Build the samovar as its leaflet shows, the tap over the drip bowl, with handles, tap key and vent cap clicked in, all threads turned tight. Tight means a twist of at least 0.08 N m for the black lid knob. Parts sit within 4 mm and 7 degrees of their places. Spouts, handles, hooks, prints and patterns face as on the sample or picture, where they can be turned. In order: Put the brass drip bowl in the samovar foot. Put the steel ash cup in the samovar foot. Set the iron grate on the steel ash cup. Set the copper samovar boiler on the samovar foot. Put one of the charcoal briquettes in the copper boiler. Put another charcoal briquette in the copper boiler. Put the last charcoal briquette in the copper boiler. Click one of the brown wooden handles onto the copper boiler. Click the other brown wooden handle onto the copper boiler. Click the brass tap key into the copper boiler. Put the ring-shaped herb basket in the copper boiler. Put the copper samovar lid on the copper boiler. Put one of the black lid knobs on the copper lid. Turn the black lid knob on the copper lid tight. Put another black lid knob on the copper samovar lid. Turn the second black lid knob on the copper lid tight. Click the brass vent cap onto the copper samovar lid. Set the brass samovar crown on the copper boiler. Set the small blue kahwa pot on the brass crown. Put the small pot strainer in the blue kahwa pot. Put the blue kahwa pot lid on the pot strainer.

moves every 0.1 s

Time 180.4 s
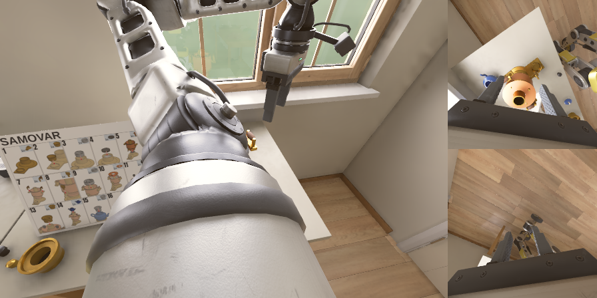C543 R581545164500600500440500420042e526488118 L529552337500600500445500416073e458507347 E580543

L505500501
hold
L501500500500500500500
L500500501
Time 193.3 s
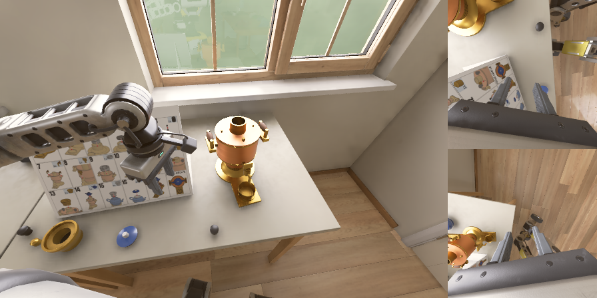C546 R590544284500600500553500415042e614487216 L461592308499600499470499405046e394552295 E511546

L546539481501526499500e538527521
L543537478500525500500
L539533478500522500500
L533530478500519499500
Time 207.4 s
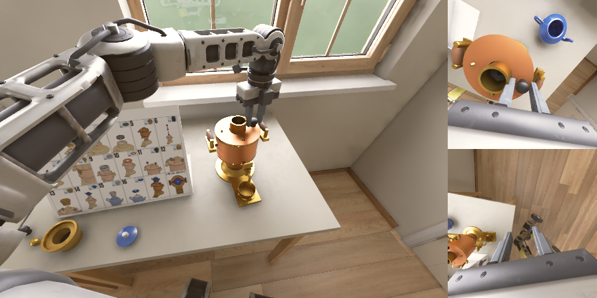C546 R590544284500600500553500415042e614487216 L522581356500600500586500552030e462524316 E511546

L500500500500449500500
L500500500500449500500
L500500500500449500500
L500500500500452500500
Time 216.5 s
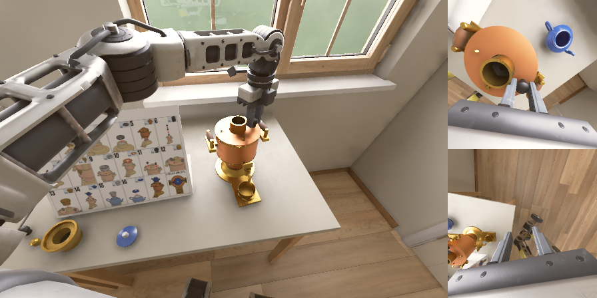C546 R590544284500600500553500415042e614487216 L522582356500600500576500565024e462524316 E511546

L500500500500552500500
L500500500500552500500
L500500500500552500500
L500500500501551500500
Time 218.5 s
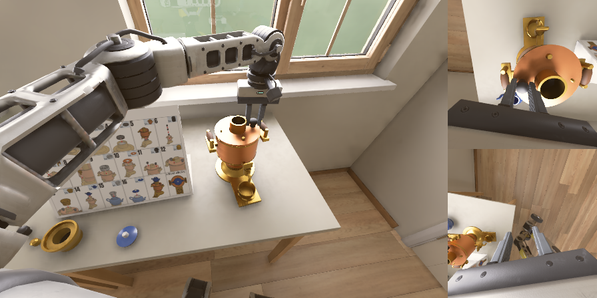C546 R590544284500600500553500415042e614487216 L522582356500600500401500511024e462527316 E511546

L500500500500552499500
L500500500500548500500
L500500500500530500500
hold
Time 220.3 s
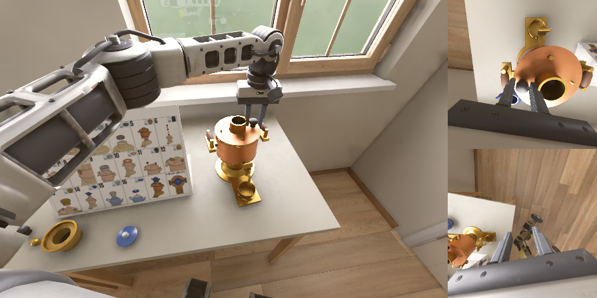C546 R590544284500600500553500415042e614487216 L522582356500600500400500497029e461527316 E511546

L500500500500449500500
L500500500500448500500
L500500500500448500500
L500500500500449499500
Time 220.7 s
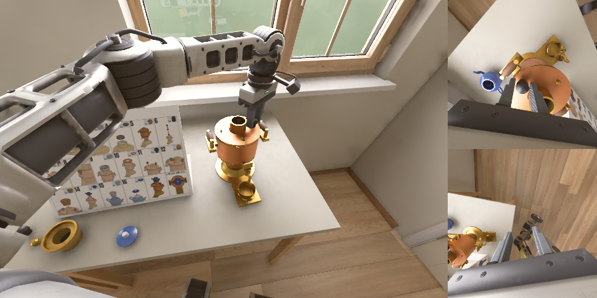C546 R590544284500600500553500415042e614487216 L522582356500600500430500428029e462527316 E511546

L500499500500449499500e499494500
L500499500500448500500
L500500500500448500500
L500501500499449500500
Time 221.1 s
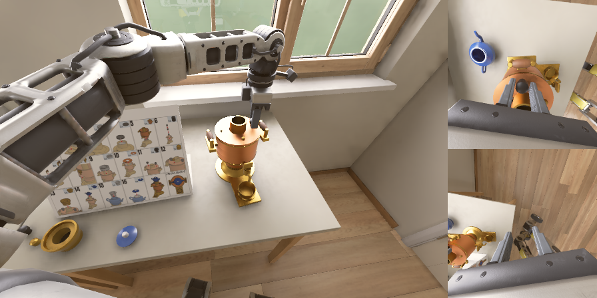C546 R590544284500600500553500415042e614487216 L522581356500600500500500400029e462525316 E511546

L500500500500449499500
L500500499500448500500
L500500500500448500500
L500500500500449500500
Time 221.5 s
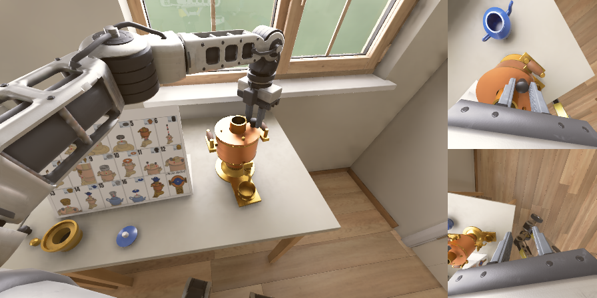C546 R590544284500600500553500415042e614487216 L522582356500600500576500435029e462525316 E511546

L500500500500449500500
L500500500500448500500
L500500500500448500500
L500500500500449500500
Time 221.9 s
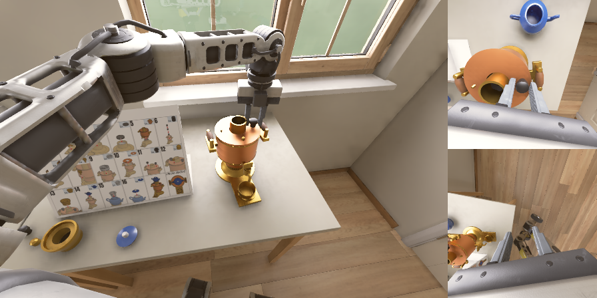C546 R590544284500600500553500415042e614487216 L522581356500600500600500506029e462524316 E511546

L500500500500449500500
L500500500500448500500
L500500500500448499500
L500500500500449499500
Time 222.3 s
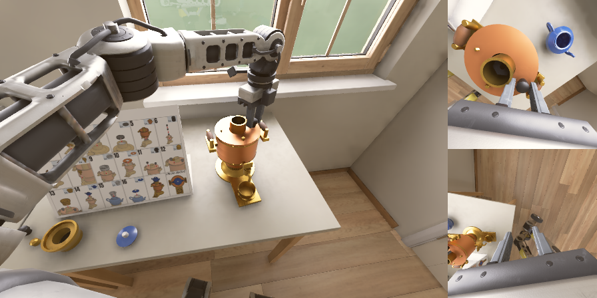C546 R590544284500600500553500415042e614487216 L522582356500600500567500574029e462523316 E511546

L499500500500449500500
L500500500499452500500
L501500500499469500500
hold
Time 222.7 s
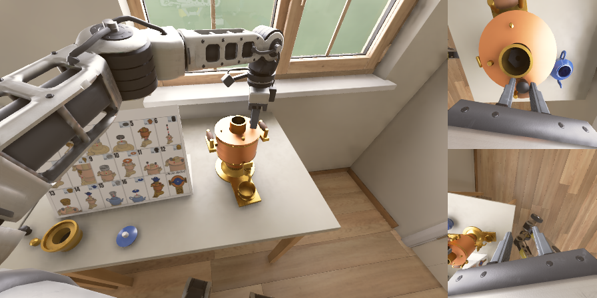C546 R590544284500600500553500415042e614487216 L522582356500600500513500599029e462523316 E511546

hold
hold
L500500500500500500487
hold
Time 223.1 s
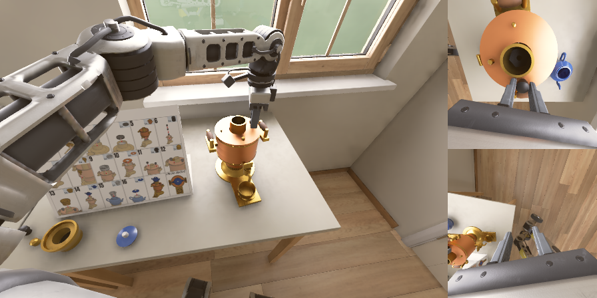C546 R590544284500600500553500415042e614487216 L522582356500600500508500600026e462523316 E511546

hold
hold
L500500500500512500500
L500500500501533500500
L500500500501547500500
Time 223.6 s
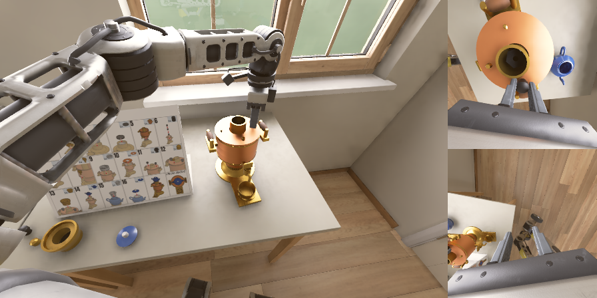C546 R590544284500600500553500415042e614487216 L522582356500600500530500595024e462523316 E511546

L500500500500551500500
L500500500500552500500
L500500500501553500500
L500500500501553500500
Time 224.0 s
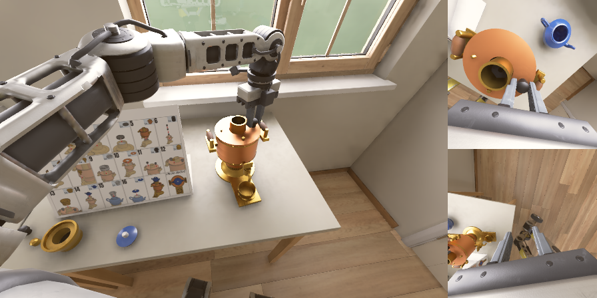C546 R590544284500600500553500415042e614487216 L522582356500600500583500555024e462524316 E511546

L500500501500552500500
L500500501500552500500
L500500500501553500500
L500500500500553500500
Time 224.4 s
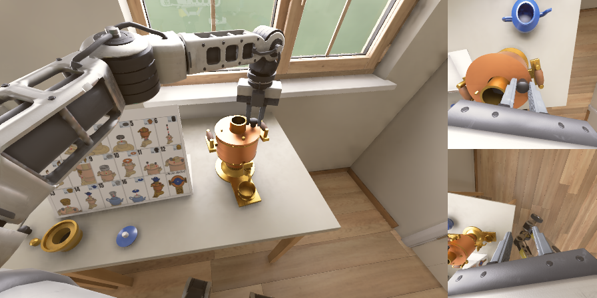C546 R590544284500600500553500415042e614487216 L522582356500600500596500471024e462525316 E511546

L500500500500552500500
L500500500500552500500
L500500500500553500500
L500500500500553500490
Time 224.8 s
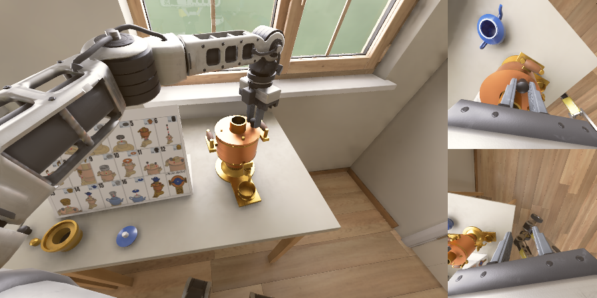C546 R590544284500600500553500415042e614487216 L522582356500600500547500412024e462525316 E511546

L500500500500552500500
L500500500500552500500
L500500500500552500500
L500500500500552500500
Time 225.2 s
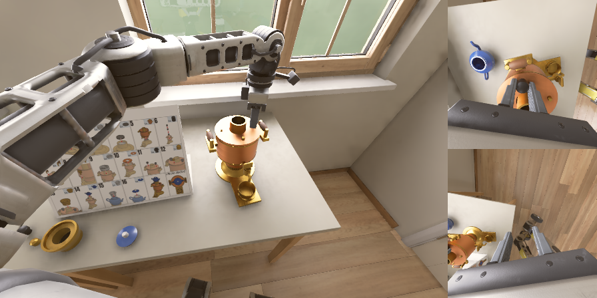C546 R590544284500600500553500415042e614487216 L522582356500600500472500404024e462526316 E511546

L500500500500553500500
L500500500500553500500
L500500500500552500500
L500500500500552500500
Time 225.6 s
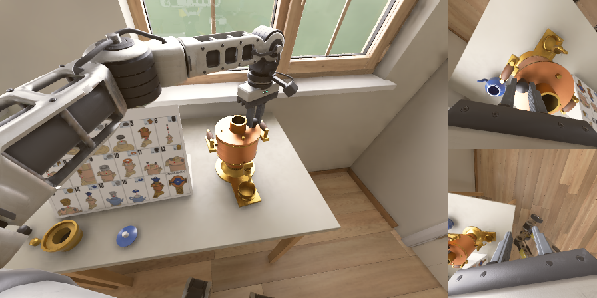C546 R590544284500600500553500415042e614487216 L522582356500600500412500452024e462527316 E511546

L500500500500553500500
L500500500500549500500
L500500500500541500500
L500500500500532500500
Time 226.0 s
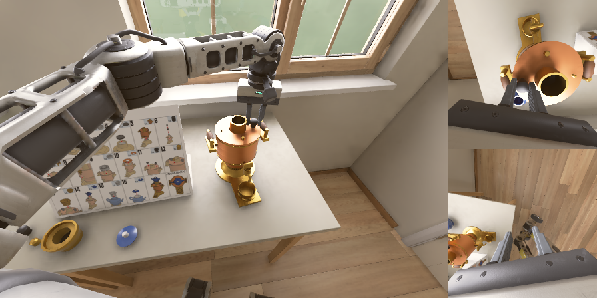C546 R590544284500600500553500415042e614487216 L522582356500600500401500514024e462527316 E511546

L500500500500524500500
L499500500500517500500
L499500500500512500500
L499500501500508500500
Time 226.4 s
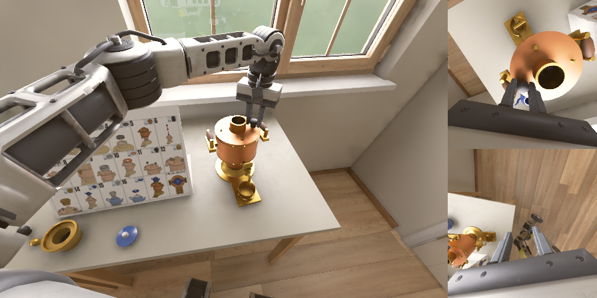C546 R590544284500600500553500415042e614487216 L522582356500600500412500547024e462527316 E511546

hold
hold
hold
L500500500500500500510
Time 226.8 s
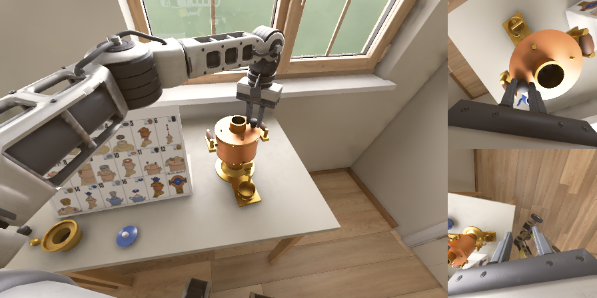C546 R590544284500600500553500415042e614487216 L522582356500600500413500549024e462527316 E511546

L500500500500500500505
hold
hold
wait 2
L501494499
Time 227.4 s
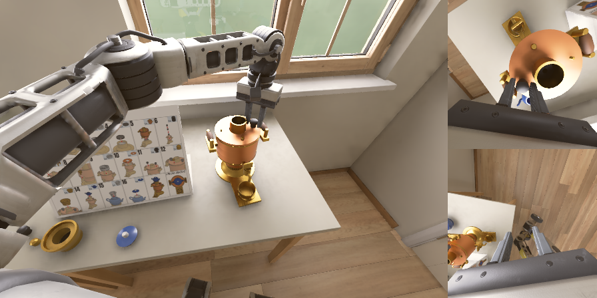C546 R590544284500600500553500415042e614487216 L522582356500600500413500550029e462527316 E511546

L500487499
L499477499500499500500
L495471499500498500500
L487473495500495500500
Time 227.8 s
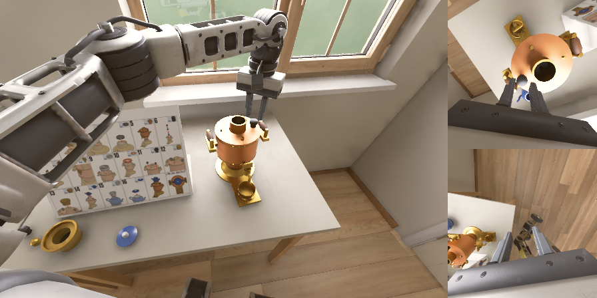C546 R590544284500600500553500415042e614487216 L521573355500600500412500548029e461523316 E511546

L477481490500491500504
L463490486500486500500
L451497482500482500504
L444501479499479500500e435498496
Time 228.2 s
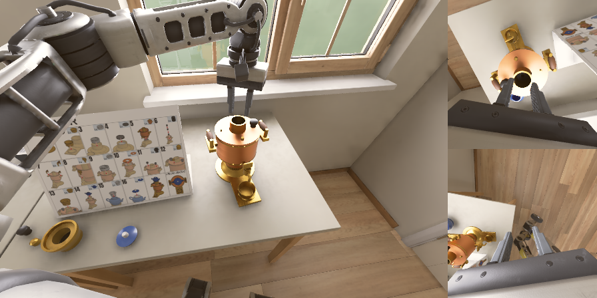C546 R590544284500600500553500415042e614487216 L509568351500600500406500534035e442520318 E511546

L442503477499477500500e436497490
L441509476499477500500
L442514477499478500504
L442517478499478500500
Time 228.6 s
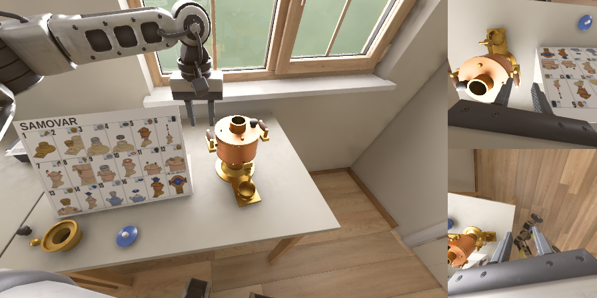C546 R590544284500600500553500415042e614487216 L481571340501600500400501497039e415521311 E511546

L442519478499478500500
L442520477499478501500
L443519477500478501505
L443518478500478500500
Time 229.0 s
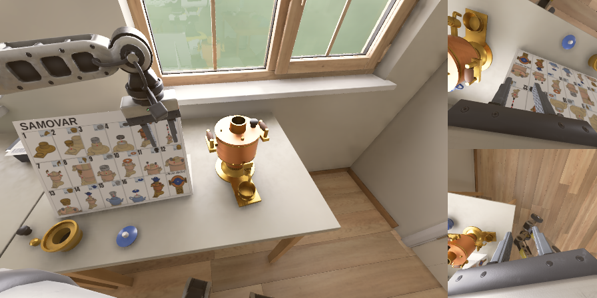C546 R590544284500600500553500415042e614487216 L456579330501600500406501465044e392526297 E511546

L443518478499478500500
L443518478499478500500
L443519478499478501500
L443518478500479501500
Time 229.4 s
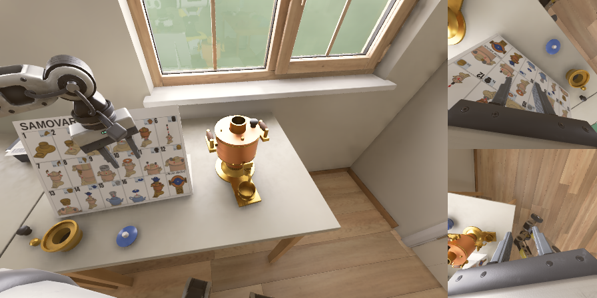C546 R590544284500600500553500415042e614487216 L432587320501600500423501436044e376530274 E511546

L443518478500479500500
L443518478500478500500
Re500500501 L443518478500478501500e493504446
L443518478500478501500
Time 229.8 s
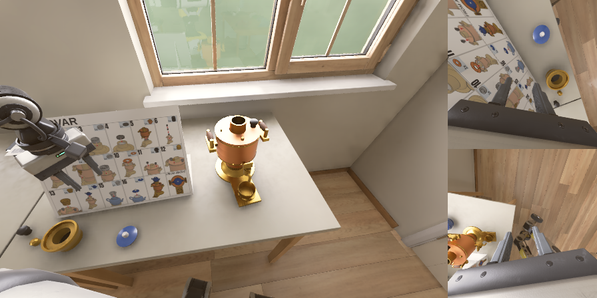C546 R590544284500600500553500415042e614487216 L410594312501600500444501417044e370532249 E511546

L443518478500478500500
L443518477499478500500
L443518478499479500500e504500468
L444520479500479501500e505502475
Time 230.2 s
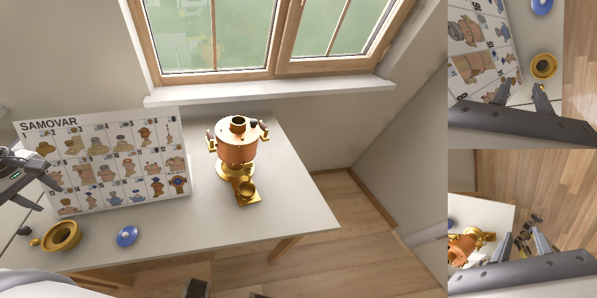C546 R590543284500600500553500415042e614487216 L382602301501600500478500402044e371531231 E511546

L446521479500479501500e505503480
L452523481500482500500e503503488
L461526485500485500500
L471526489500489501500
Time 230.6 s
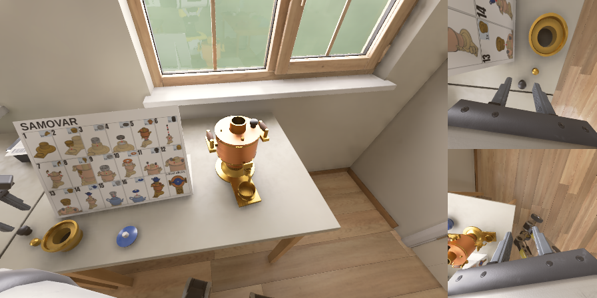C546 R590544284500600500553500415042e614487216 L363612293501600500503500400044e372533226 E511546

L480522493500493501500
L488516496500496500500
L494510498500497500500
hold
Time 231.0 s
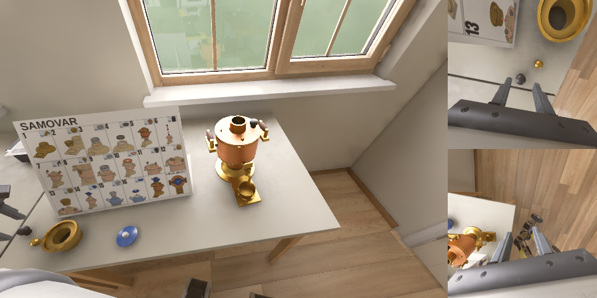C546 R590544284500600500553500415042e614487216 L355620290501600500514500401044e372534228 E511546

L500501500
hold
hold
hold
L499505501
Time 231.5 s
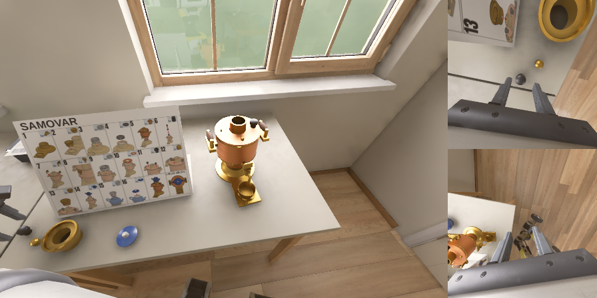C546 R590544284500600500553500415042e614487216 L355621290500600500514500401044e372534228 E511546

L497511503
L497516503
L499518502e499505508
L500515500500500501500
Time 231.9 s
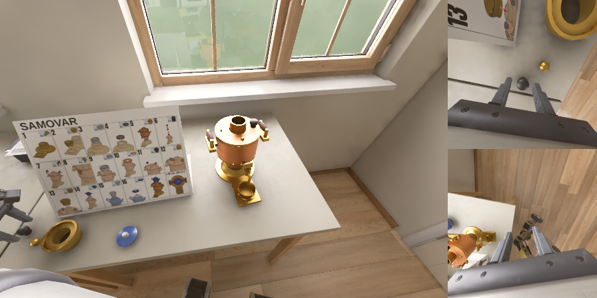C546 R590544284500600500553500415042e614487216 L354628291500600500514500401044e371535232 E511546

L500511500
hold
hold
L500500500
L500500500501500500460
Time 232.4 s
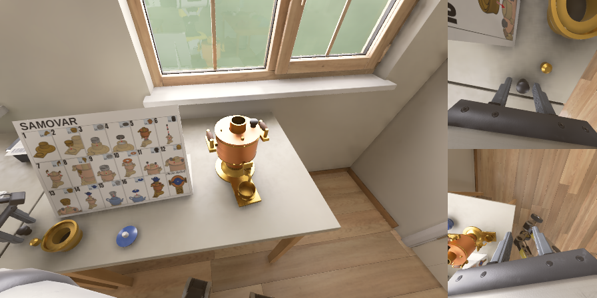C546 R590544284500600500553500415042e614487216 L354630291500600500514500401044e371535233 E511546

L500500500500500500460
L500500500500500500465
hold
hold
hold
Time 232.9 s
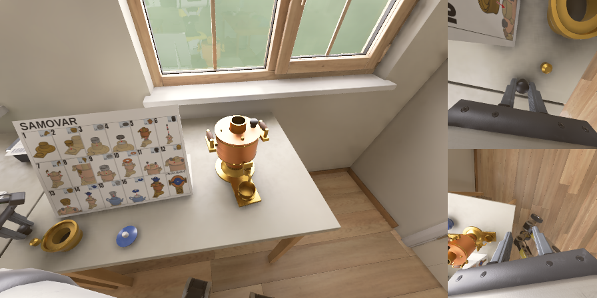C546 R590544284500600500553500415042e614487216 L354630291500600500514500401024e371535233 E511546

L500495500
L501488500
L504478501500498500500
L510470504500495500500
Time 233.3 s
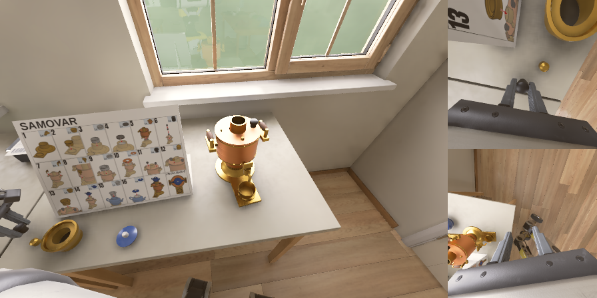C546 R590544284500600500553500415042e614487216 L355625292500600500515501401024e371534231 E511546

L521465509500489500500e502497489
L533463514500483499500e501499495
L541466517499478499500e500500500
L546470519499476500500
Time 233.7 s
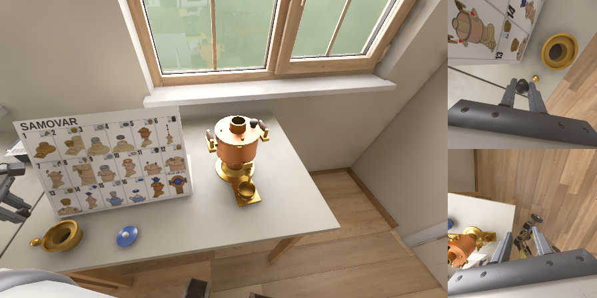C546 R590544284500600500553500415042e614487216 L368610297500600500538500407024e372534228 E511546

L548474521500474500500
L549476521500473499500
L550477521500473499500e496502526
L551478521500473500500
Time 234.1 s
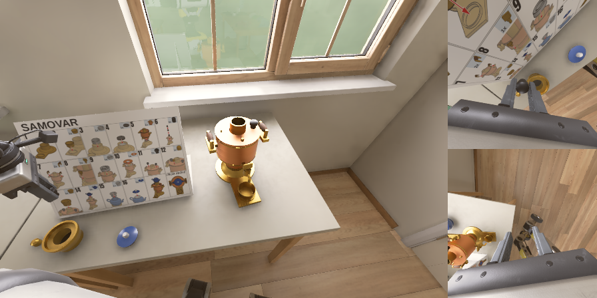C546 R590545284500600500553500415042e614488216 L386600305500600500567500425024e370534237 E511546

L551479521500473500500
L552480522500472499500
L552483522500472499500
L552484522500472500500
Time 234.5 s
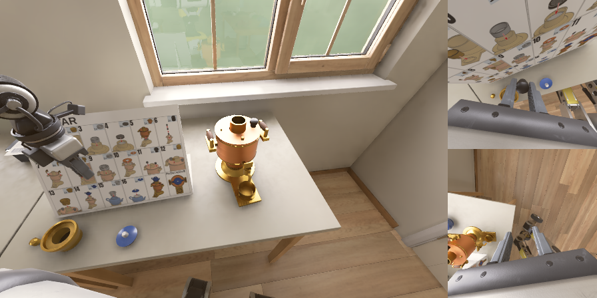C546 R590543284500600500553500415042e614487216 L411589315500600500593500462024e371531256 E511546

L552484522500472500500
L552484522500471499500e519491553
L552485522500471499500e523488551
L552485522500472499500e528488550
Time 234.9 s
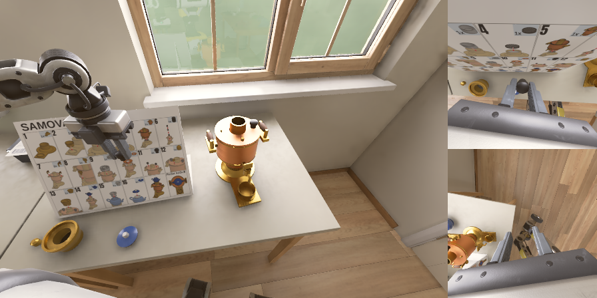C546 R590544284500600500553500415042e614487216 L431584324500600500600500498024e379529279 E511546

L552485522500472500500e533487548
L553485522500471500500e538488546
L553484522500471500500e541489542
L553485521500472499500e542488536
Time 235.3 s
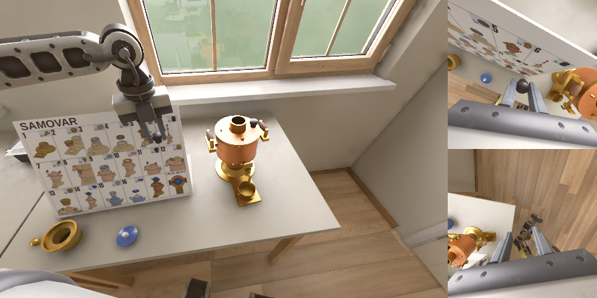C546 R590544284500600500553500415042e614487216 L457576334500600499590501544024e395523299 E511546

L552485522501472499500
L552485522501472500500
L551486521500473500500
L548488520500475500500
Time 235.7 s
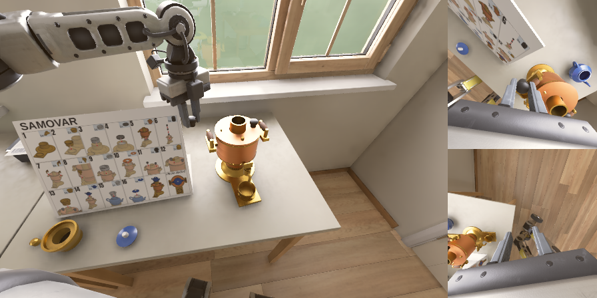C546 R590544284500600500553500415042e614487216 L480570344500600499564501577024e415518311 E511546

L541492518501478499500
L534498514501482499500
L524509510500487500500
L515516506500492500500
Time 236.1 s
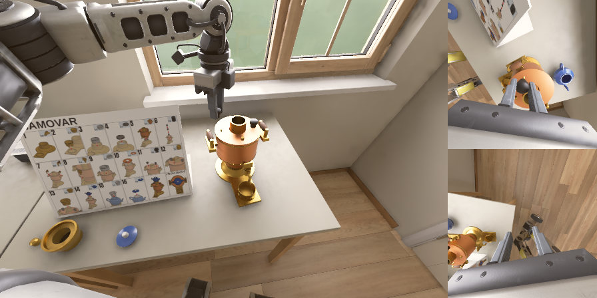C546 R590544284500600500553500415042e614487216 L495569350500600499541501591024e431517316 E511546

L507516503
L502511502501499500500
L500505501
L500502500500500500500
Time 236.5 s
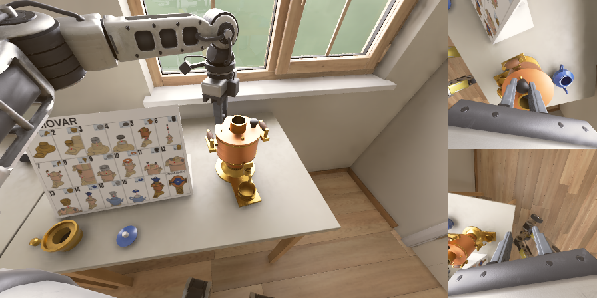C546 R590544284500600500553500415042e614487216 L497574351500600500538500593024e433519317 E511546

hold
hold
hold
L500500499
L500502498
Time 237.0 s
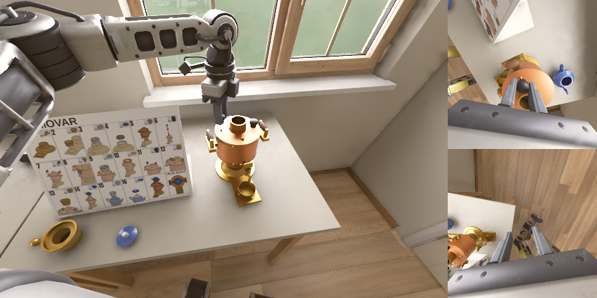C546 R590544284500600500553500415042e614487216 L497574351500600500538500593024e433520317 E511546

L500504498
L500505498
L501505498
L501505499
